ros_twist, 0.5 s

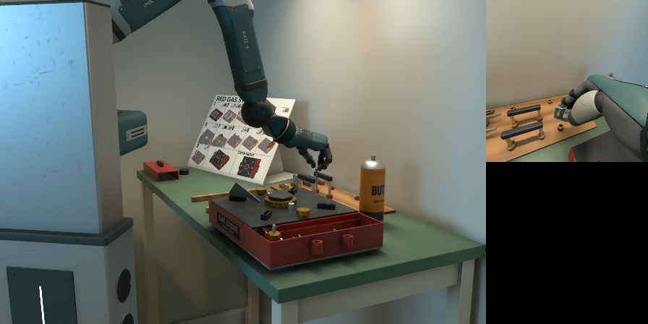R 387 -462 124, 59 -11 -80, -7 -99 9, 0, tips 16 39 124, 22 52 126, 4 53 126. Base. Camera -917 -528 383, 96 19 -19, 20 -98 -1

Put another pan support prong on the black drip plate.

twist: {linear: {x: 0.002, y: 0.003, z: -0.001}, angular: {x: 0.00, y: 0.00, z: 0.00}}
gripper: {position: 0.000}
thumb: {thumb_x: 0.000, thumb_y: 0.000, thumb_z: 0.000}
index: {index_x: 0.000, index_y: -0.002, index_z: -0.001}
middle: {middle_x: -0.001, middle_y: -0.003, middle_z: -0.002}
cmd_vel: {linear: {x: 0.000, y: 0.000}, angular: {z: -0.028}}
